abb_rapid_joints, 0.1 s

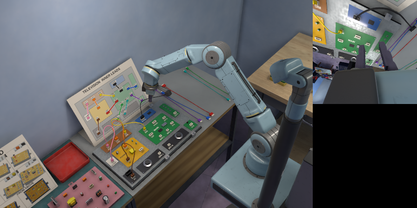R joints 9 44 31 85 -40 58 -21, 653 107 166, 12 7 -99, 55 -84 1, 30. Torso joints 573. Base. Camera -267 877 1343, 53 -46 -71, -71 -70 -7
MoveAbsJ [9.1,44.3,30.7,85.3,-40.1,58.0,-20.8], vmax, fine, tool0;
g_MoveTo 30.3;
Set_torso [573.4];
Set_base [0.0,0.0,0.0];

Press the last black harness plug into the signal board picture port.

MoveAbsJ [7.7,49.5,28.8,76.4,-46.1,72.6,-38.0], vmax, fine, tool0;
